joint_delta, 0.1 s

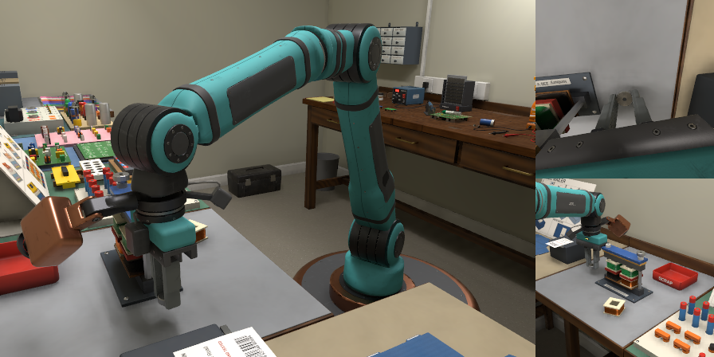R joints -9 21 83 0 76 18, 852 124 43, 0 0 -100, 15 99 0, 25. Base. Camera 1139 605 390, -68 -67 -31, -70 71 1

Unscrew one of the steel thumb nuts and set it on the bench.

R500505518500477575496 B500500500
